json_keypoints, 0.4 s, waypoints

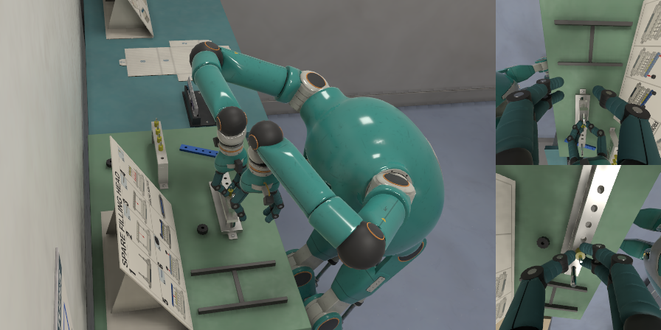R 404 -11 112, -5 -1 -100, -98 -21 5, 4, tips 0 -12 145, 12 10 147, -12 9 146. L 407 164 193, 0 0 -100, 98 -17 0, 42, tips 0 30 146, 12 -29 147, -12 -29 147. Base. Camera 856 1053 1202, -32 -69 -65, -93 35 8
{"right": {"points": [410.7, -9.8, 231.9, 416.0, -8.7, 111.5, 392.7, -13.6, 112.7], "thumb": [0.0, -11.8, 144.8], "index": [11.5, 9.8, 146.6], "middle": [-11.5, 8.5, 146.3]}, "left": {"points": [407.3, 163.9, 313.3, 437.8, 158.3, 193.3, 376.5, 169.1, 193.3], "thumb": [0.0, 30.2, 145.8], "index": [11.5, -29.1, 146.7], "middle": [-11.5, -29.2, 146.7]}, "base": [0.0, 0.0, 0.000]}

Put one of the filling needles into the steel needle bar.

{"right": {"points": [416.8, -24.2, 264.1, 431.3, -21.7, 143.4, 392.4, -29.9, 145.1], "thumb": [0.0, -21.3, 144.9], "index": [11.5, 20.4, 146.7], "middle": [-11.5, 20.0, 146.4]}, "left": {"points": [407.4, 163.9, 313.3, 437.8, 158.4, 193.3, 376.7, 169.2, 193.3], "thumb": [0.0, 30.1, 145.8], "index": [11.5, -29.2, 146.7], "middle": [-11.5, -29.3, 146.7]}, "base": [-0.2, 0.0, 0.000]}
